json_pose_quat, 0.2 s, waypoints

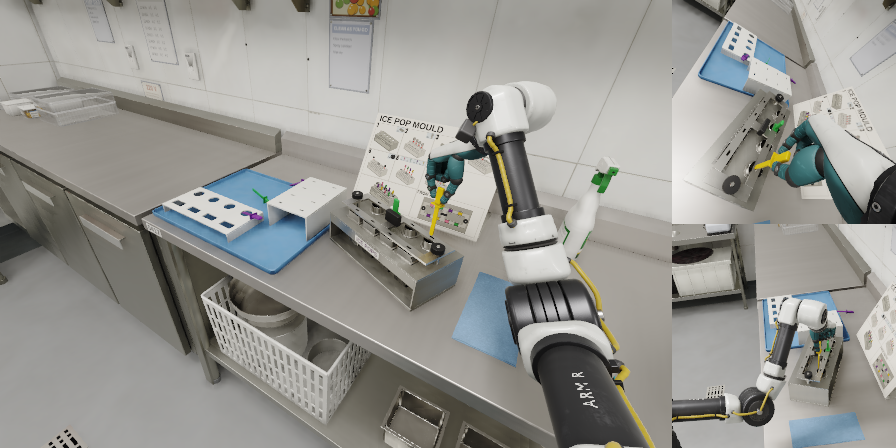R 525 -526 1130, 0 1 -100, 100 9 0, 4, tips 16 33 125, 16 60 126, 7 44 68, -10 42 61, -22 40 55. Base. Head -28 31. Camera 97 -48 1447, 73 -40 -55, -47 -88 2
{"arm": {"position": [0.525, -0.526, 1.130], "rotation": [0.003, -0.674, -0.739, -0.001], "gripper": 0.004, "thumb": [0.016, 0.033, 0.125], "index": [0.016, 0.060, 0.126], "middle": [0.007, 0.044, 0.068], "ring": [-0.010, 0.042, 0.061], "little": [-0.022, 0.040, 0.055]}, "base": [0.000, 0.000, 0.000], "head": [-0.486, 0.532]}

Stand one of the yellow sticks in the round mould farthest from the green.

{"arm": {"position": [0.528, -0.534, 1.123], "gripper": 0.000, "thumb": [0.017, 0.039, 0.123], "index": [0.016, 0.055, 0.124], "little": [-0.021, 0.040, 0.055]}}
